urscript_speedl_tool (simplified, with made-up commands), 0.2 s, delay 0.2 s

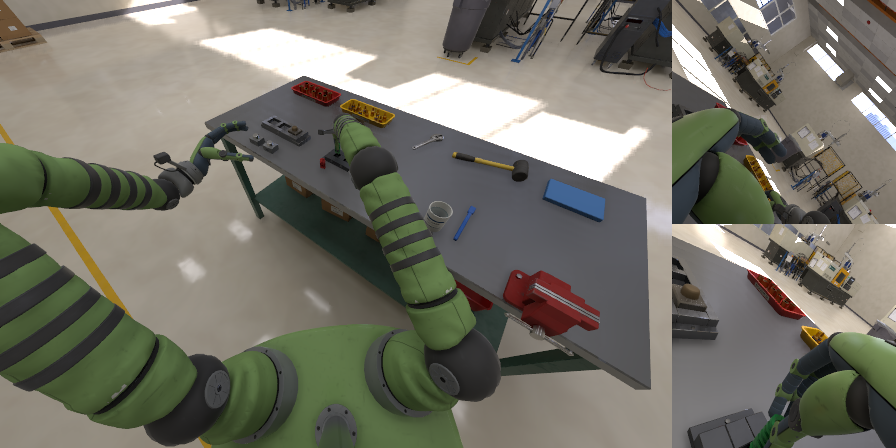R 7 621 903, 0 97 25, -5 -25 97, 23, tips 15 22 147, 23 60 144, 5 61 144. L -252 371 555, 94 -2 33, 33 10 -94, 118, tips 15 27 141, 23 -110 144, 6 -110 144. Camera 702, 0 81 59, 100 0 0

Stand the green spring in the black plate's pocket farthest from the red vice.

right: speedl(in_tool([0.001, -0.005, 0.016, 0.05, 0.01, -0.04]), a=5)
right: rq_move(236)
right: set_thumb([0.000, 0.000, 0.000])
right: set_index([0.000, 0.000, 0.000])
right: set_middle([0.000, 0.000, 0.000])
left: speedl(in_tool([0.000, 0.000, 0.000, 0.00, 0.00, 0.00]), a=5)
left: rq_move(0)
left: set_thumb([0.000, 0.000, 0.000])
left: set_index([0.000, 0.000, 0.000])
left: set_middle([0.000, 0.000, 0.000])
